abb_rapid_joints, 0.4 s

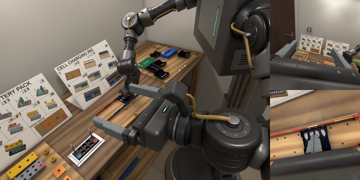R joints 71 6 -122 81 -69 -37 34, 514 -162 34, 34 -29 -90, -65 -76 0, 0. L joints -3 45 55 138 -68 6 -97, 433 400 505, 85 -52 -7, -52 -85 -5, 110. Torso joints 935. Base. Camera 370 667 759, 7 -77 -63, -99 -1 -10
T_ROB_R: MoveAbsJ [71.2,5.7,-121.6,81.3,-69.1,-36.7,33.5], vmax, fine, tool0;
T_ROB_R: g_MoveTo 0.0;
T_ROB_L: MoveAbsJ [-2.8,45.0,55.5,138.5,-68.2,6.1,-96.5], vmax, fine, tool0;
T_ROB_L: g_MoveTo 110.0;
Set_torso [934.7];
Set_base [0.0,0.0,0.0];

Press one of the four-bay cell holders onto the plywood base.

T_ROB_R: MoveAbsJ [71.2,5.9,-121.5,81.2,-68.6,-36.3,32.9], vmax, fine, tool0;
T_ROB_R: g_MoveTo 10.0;
T_ROB_L: MoveAbsJ [-2.8,45.0,55.4,138.5,-68.2,6.1,-96.6], vmax, fine, tool0;
Set_base [0.1,0.0,0.0];
